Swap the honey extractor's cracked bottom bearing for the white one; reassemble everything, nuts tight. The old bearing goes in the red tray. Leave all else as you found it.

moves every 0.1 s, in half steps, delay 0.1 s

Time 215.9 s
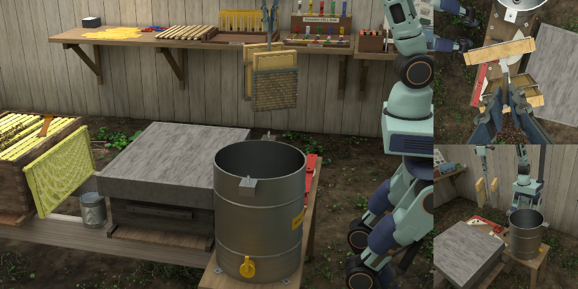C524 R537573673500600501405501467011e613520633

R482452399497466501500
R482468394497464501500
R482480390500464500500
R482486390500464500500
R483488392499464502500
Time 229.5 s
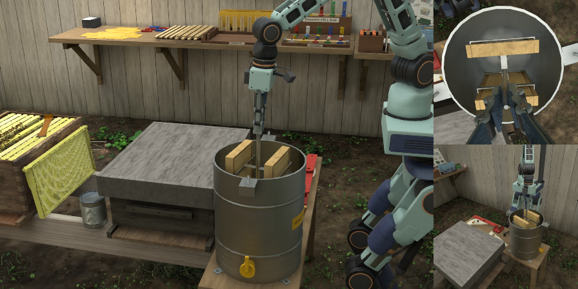C524 R522635592493600502472500404011e603526611

R504510502e495504488
R503512499
R504512502501500503500
R504512502
R503508499
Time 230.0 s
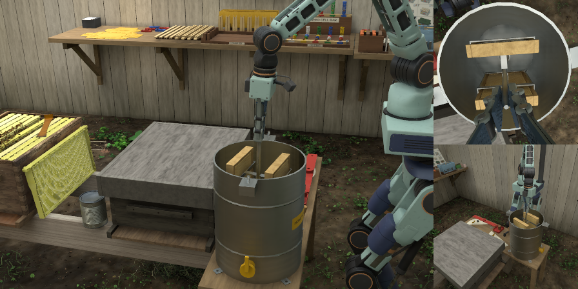C524 R522642592492600503472500404011e601528608

R503500499
hold
R504484502
hold
R502488501
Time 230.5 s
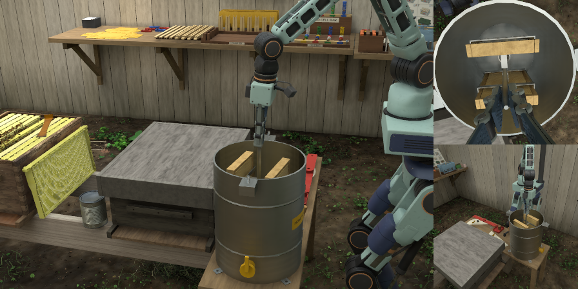C524 R522644592492600503472500404011e600528608

R502500501
R502512501
R503516499
R503510499
R504502500
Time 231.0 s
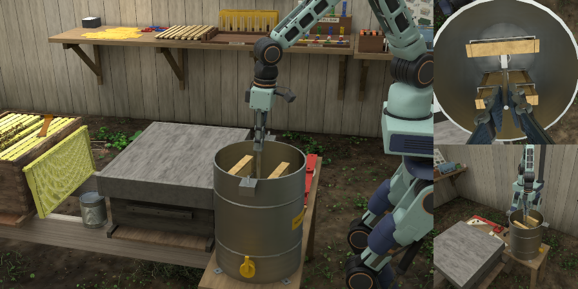C524 R522649592492600503472500404011e598530607

R504504502
hold
R502506501
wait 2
R502514501500500500521
R502512501
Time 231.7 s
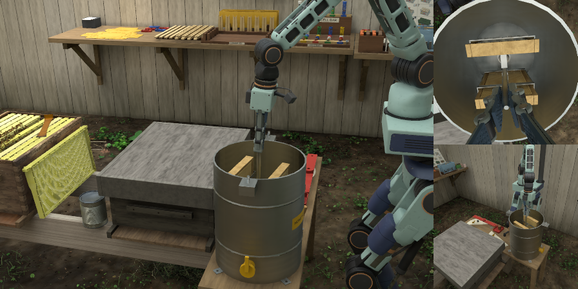C524 R522649592491600502472500404011e598530607

R504512502499500497500
hold
hold
hold
hold
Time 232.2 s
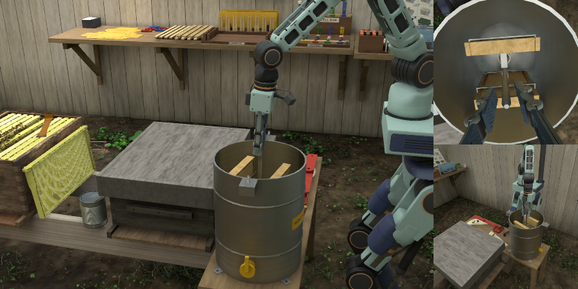C524 R522650592492600502472500404032e597530607

hold
hold
hold
R498502499
hold
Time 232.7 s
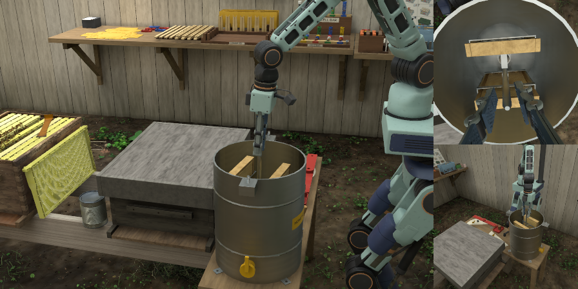C524 R522650592492600502472500404032e597530607

hold
hold
R500474500
R500448500
R501422503
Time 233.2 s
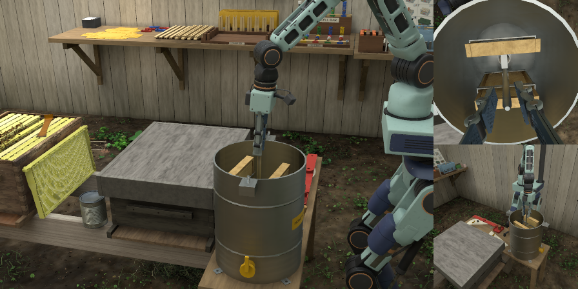C524 R522647592492600502472500404032e599529608

R503408508
R512420529
R524448550
R534482574501500498500
R542506589501500498503
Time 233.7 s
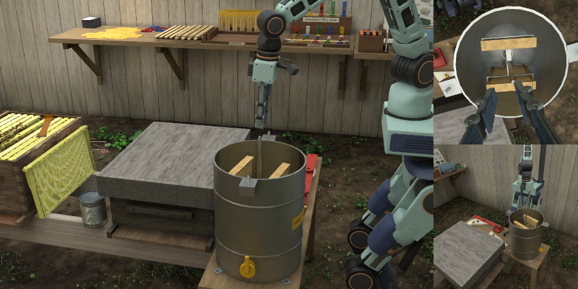C524 R526628600492600502472499404032e610522615

R544520594
R546522595501500498503
R546522595
R546522595499500497500
R546522595
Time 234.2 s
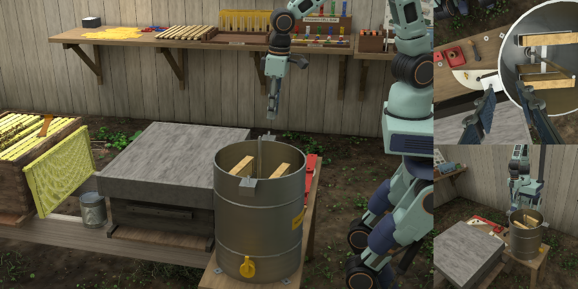C524 R539634628493600501472499404037e618518624

R546524595501500498504
R545528593501500498500
R545534593502500496500
R542542589
R541548586501500498504
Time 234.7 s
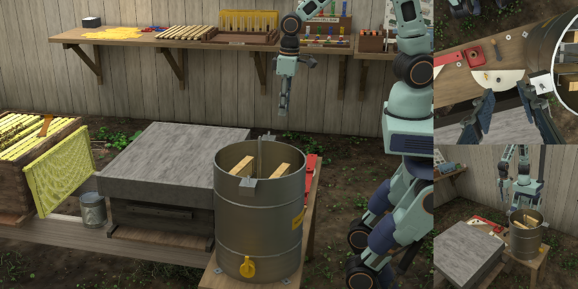C524 R550642651494600501472500404041e618518630

R540556584499500497500
R539562581
R535564576
R536568575501500498504e451528538
R535568572
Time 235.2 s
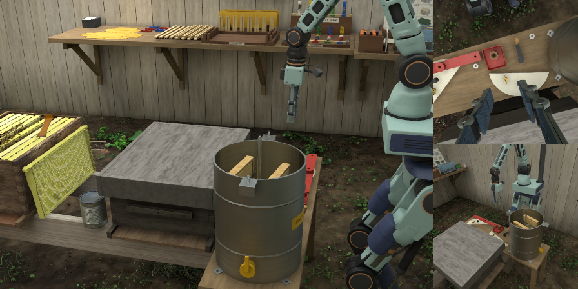C524 R560658674496600500473499404046e607523640

R534570574501498498500
R534568574
R536570575501500498504
R535568572
R535568572
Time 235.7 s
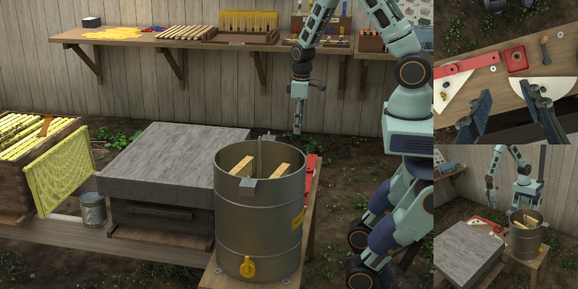C524 R570679696498600500473500404053e597535659

R535568572500500500500
R535568572500500500504
R534570574501500498500
R534570574
R535568572
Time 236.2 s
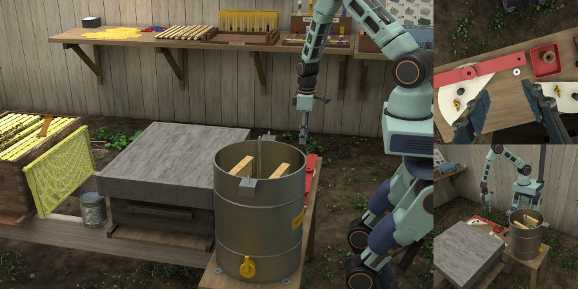C524 R579697714500600500474500404057e596551681

R537568573
R533566571
R531564567
R524550553
R518532536
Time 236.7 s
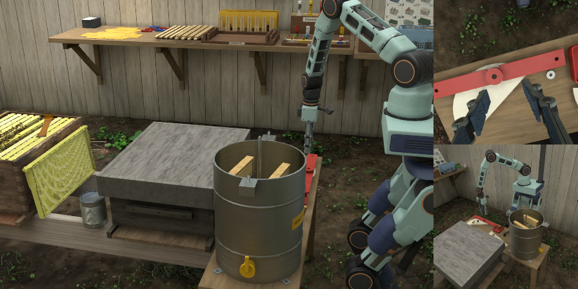C524 R588716735500600500474500404057e600568697

R507514517
R502504505
R500500500500500500500
hold
hold
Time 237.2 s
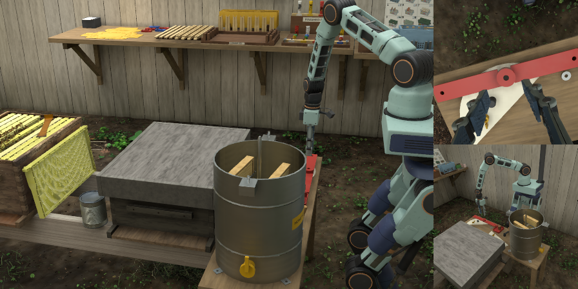C524 R589717737500600500474500404057e601570699

R501518498
R501540498
R499560497
R498570499
R500566500
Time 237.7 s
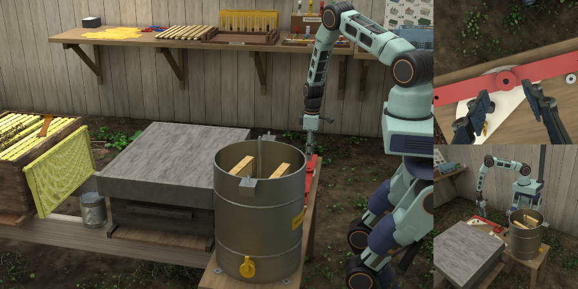C524 R589727737500600500474500404057e600580702

R501554498
R500538500
R500526500
R500514500
hold
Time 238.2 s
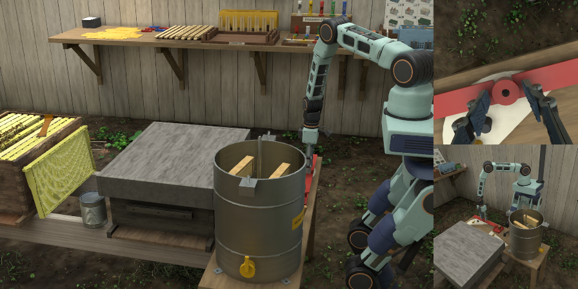C524 R589739737500600500474500404057e600589704

hold
hold
R500500500500500500460
R500500500500500500460
R500500500500500500460
R500500500500500500460
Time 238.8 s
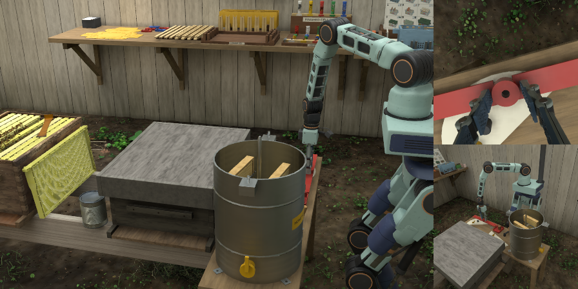C524 R589739737500600500474500403043e600589704

R500500500500500500490
R500500500500500500490
R500500500500500500490
hold
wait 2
R500474500
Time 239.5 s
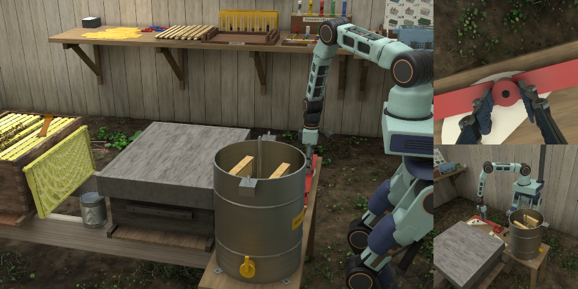C524 R589739737500600500474500403043e600589704

R498446499
R494418495e491424473
R492400485e488412462
R485396472e490408454
R481400459e491412448
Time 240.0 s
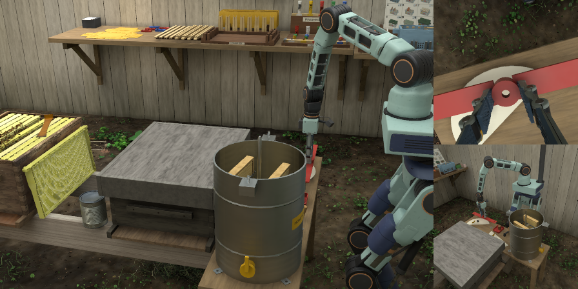C524 R588721734499600500474500404043e599569697

R478404451e490414441
R475406449e492420437
R474408446e494424432
R474410446e497428427
R474410446e503432425
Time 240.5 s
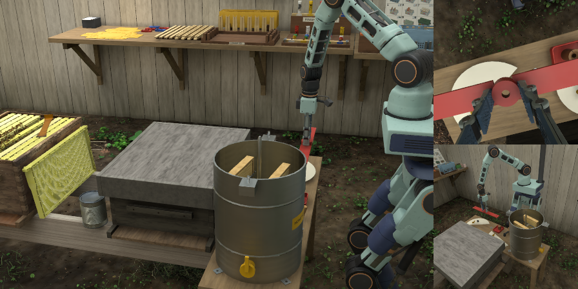C524 R582695720499600500473500404043e597547679

R474408446e508434423
R474408446e515438422
R473410448501498498500e521444423
R473410448
R474408446
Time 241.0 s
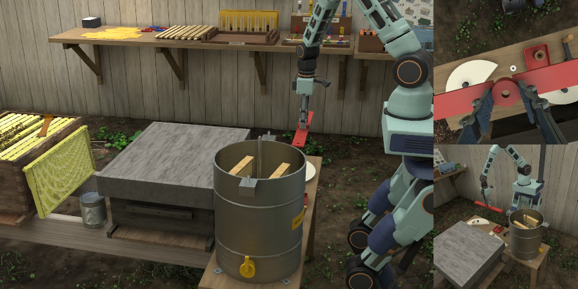C524 R574671705500600501474501403043e603530657

R474408446
R472410445
R471414442
R469418437
R464426430
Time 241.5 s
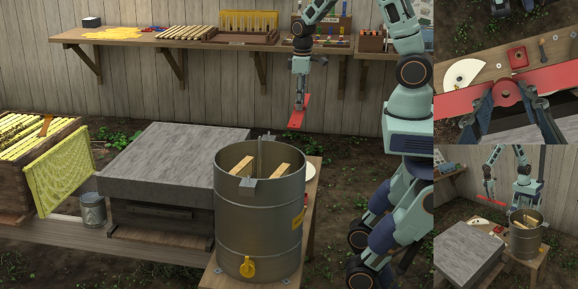C524 R567647689500600501474501403043e616520641

R461436424
R458446415
R456458410
R454468406
R454476405
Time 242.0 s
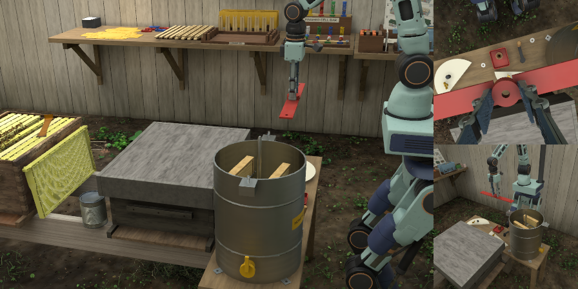C524 R555632664500600501474501404043e623517633

R454480405
R454482402
R454486405
R454488405
R454492402
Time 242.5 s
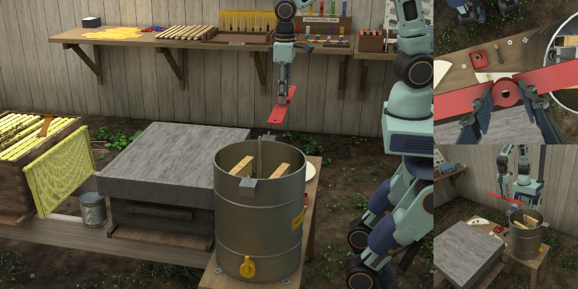C524 R544628640500600501474501404043e620517628

R454496402
R455498403
R454498402
R454498402
R454498405
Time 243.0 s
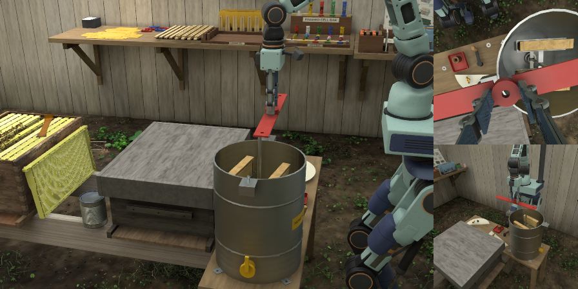C524 R532627613500600501474501404043e609521621

R458498411
R461500422
R474510446
R488518471
R496512491
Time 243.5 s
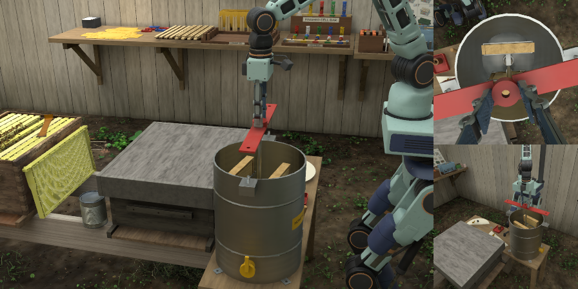C524 R522630593500600500474500403043e600527614

hold
hold
hold
R502512501
R504528500
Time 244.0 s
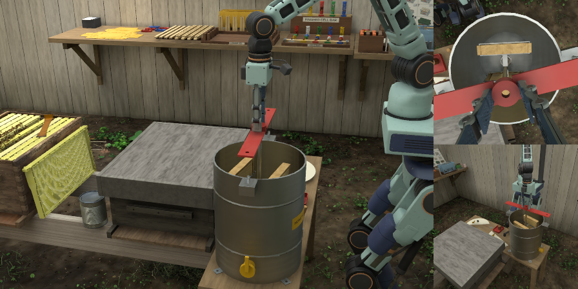C524 R522631592500600500474500403043e600527614

R504534500
R503530499
R501528498
R501528498
R501528498
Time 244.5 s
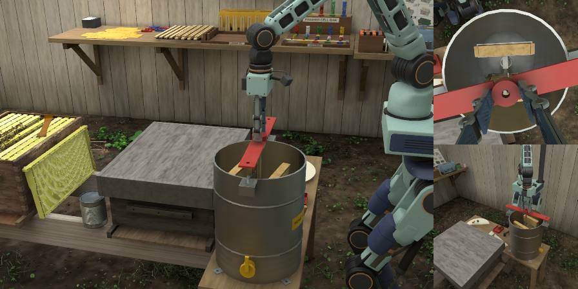C524 R523640592500600500474500403043e597529613

R501524498
R501512498
hold
hold
hold
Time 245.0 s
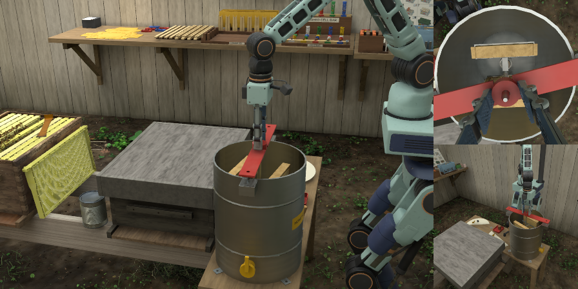C524 R523645592500600500474500403043e595530612

hold
R500508500
R500518500
R500522500
R502518501500502500500
R503510499
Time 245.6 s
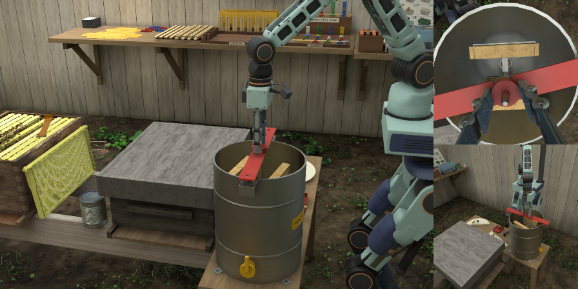C524 R523649592500600500473500404043e593532612

hold
hold
hold
R502508501
R502518501
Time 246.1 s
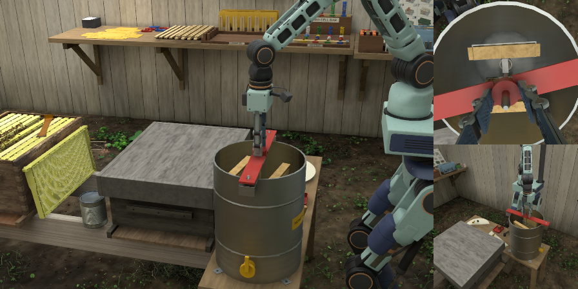C524 R523650592500600500473500404043e593532611

hold
R500502500
hold
hold
R500500500500500500515
R500498500
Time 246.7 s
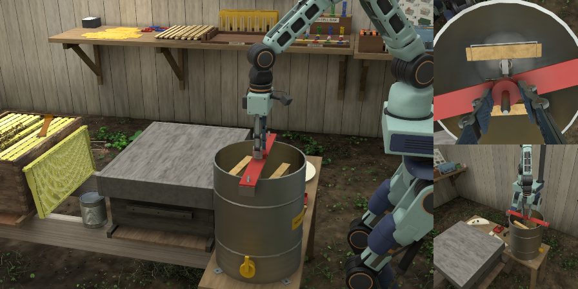C524 R523652592500600500473500404044e592533611

hold
R500498500
hold
hold
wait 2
R500476500
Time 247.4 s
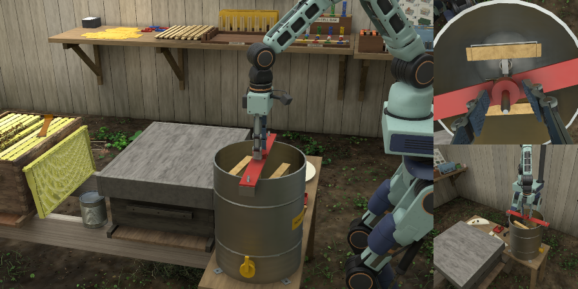C524 R523652592500600500473500404058e592533611

R498448499
R499422502
R502410505
R509416522
R517436542
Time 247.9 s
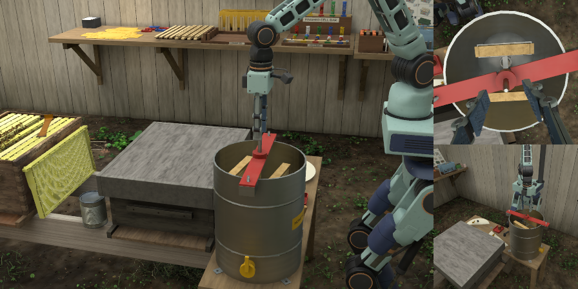C524 R524632594499600500473500404058e601526614

R527470566501500498500
R535496585501500498497
R539512594
R540516597
R541516595500500500495
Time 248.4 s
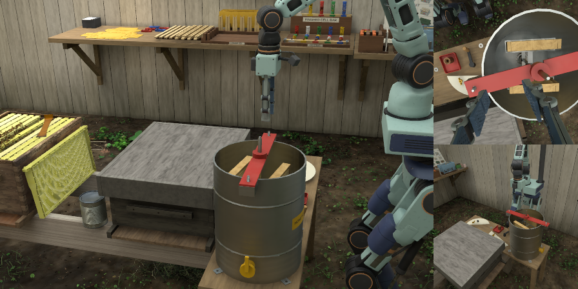C524 R533630616500600500473500404058e610521623

R541518595
R540520597
R538520596503500499495
R539526594
R538534592
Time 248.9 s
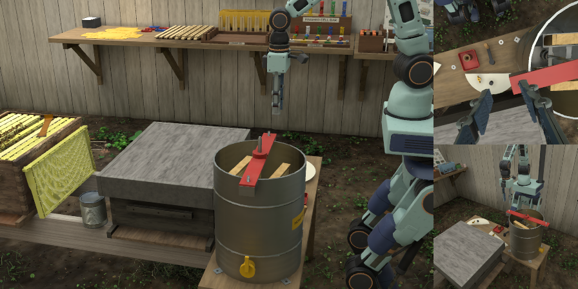C524 R543636642500600500473500404049e615519630

R537544586
R533556580501500498497e477510518
R532568573e463516519
R528578564
R524584558
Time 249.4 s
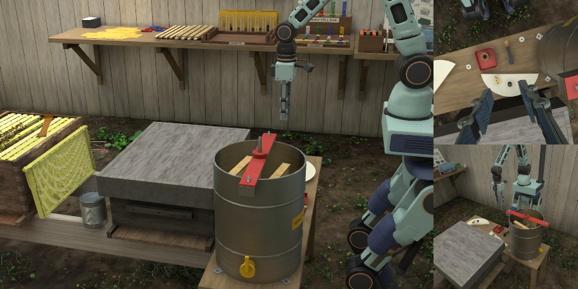C524 R552653663501600500474500404046e608522636

R523588552500500500496
R524590550
R522590549
R522590549
R522590549501500503496
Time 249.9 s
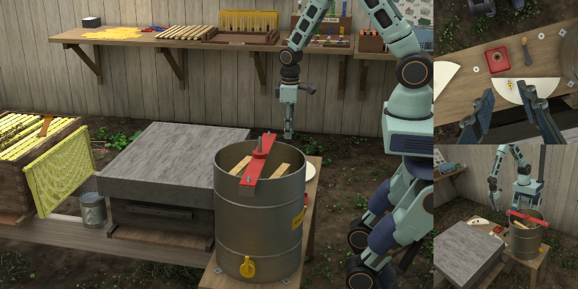C524 R558677678501600499474500404042e593533650

R521588551
R520586549
R522590549
R522590549502500501497
R522590549
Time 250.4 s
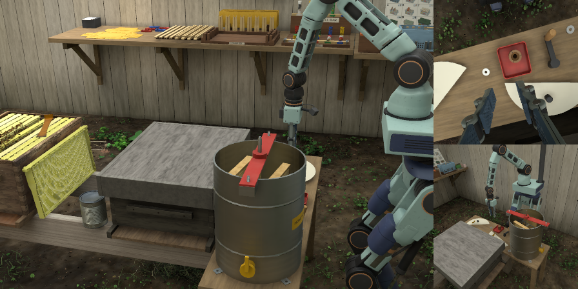C524 R564702692500600500474500403034e585551669

R520588549
R520586549
R518580543
R512566529
R506546514
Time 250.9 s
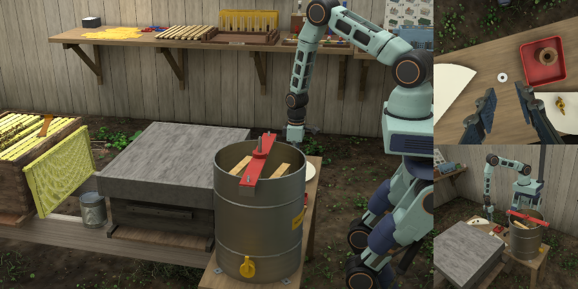C524 R568724703501600500474500403035e584571685

R502522505
R502506501
hold
hold
hold
hold
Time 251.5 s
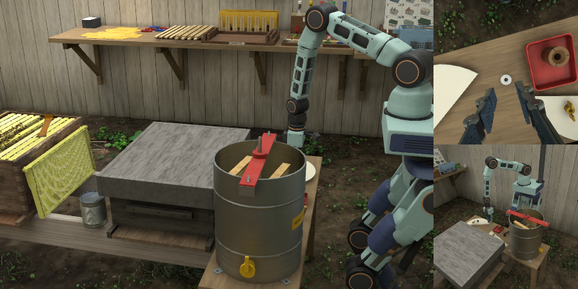C524 R569727704500600500474500403035e584573686

R499524502
R499550502
R500568500
R498570499
R499556497
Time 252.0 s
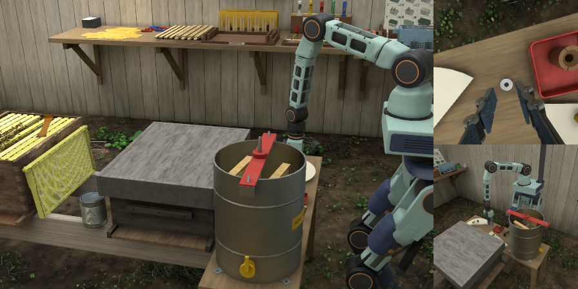C524 R568740704501600500474500403035e581586689

R500536500
R500516500
hold
hold
R500504500498500499490
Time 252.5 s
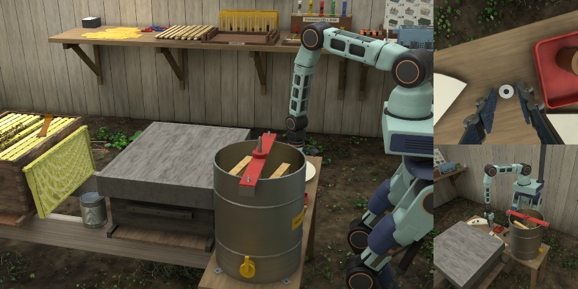C524 R568745704500600501474501403035e581590689

R500504500498500499490
R501504498500500500490
R498504495499500502470
hold
R499504497498500499500
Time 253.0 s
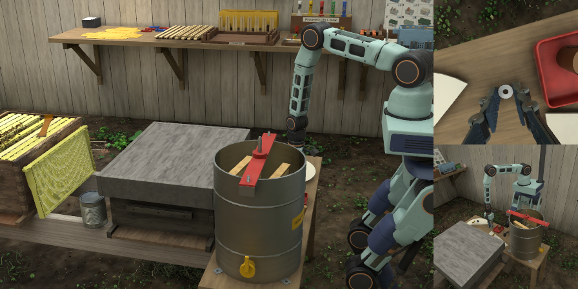C524 R568745705500600501474500404024e581590690

hold
hold
hold
hold
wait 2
R500478496
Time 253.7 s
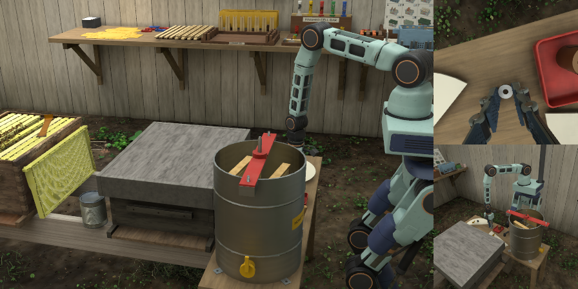C524 R568745705500600500474500404022e581590690

R500448496
R496416494
R496400487
R491394478
R487396469
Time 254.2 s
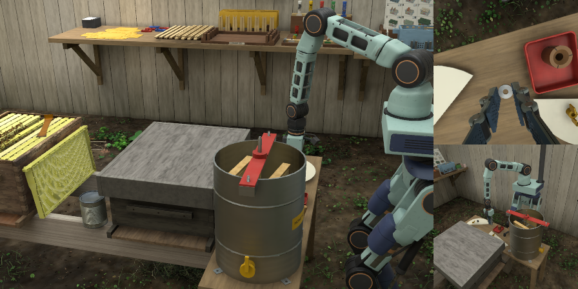C524 R567723701500600500474500404022e584569684

R483400460
R482400452
R481402450e507420420
R479404449e512424416
R478406446e521428419
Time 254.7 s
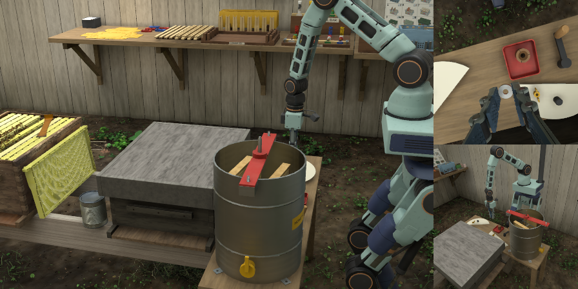C524 R563699690499600500474500404022e587546664

R478404446e529432421
R478404446e537438423
R478404446e544444428
R477406448e547448434
R477404448e552454442
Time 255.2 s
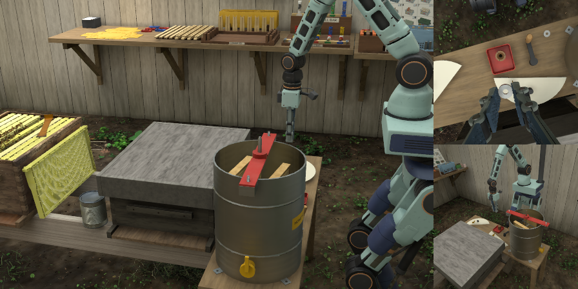C524 R557670674499600500473500404022e598529644

R478406446e556460448
R478408446501500498500e556466457
R475410440
R472418432
R468430423
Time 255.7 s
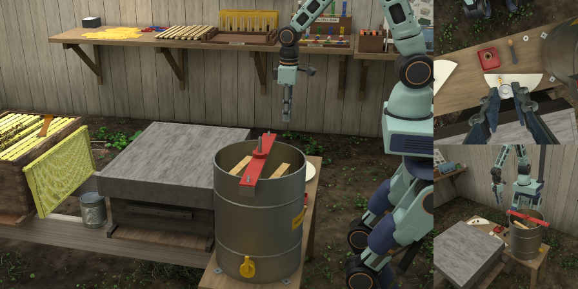C524 R551647659500600501473501404022e613520633

R463440414
R460454407
R461468401
R459476400
R460480399
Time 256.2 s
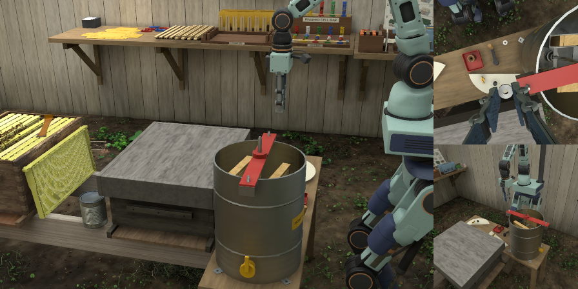C524 R542634635500600501473501404022e615519626

R460484399
R461486397
R461488397
R459492396
R458496398
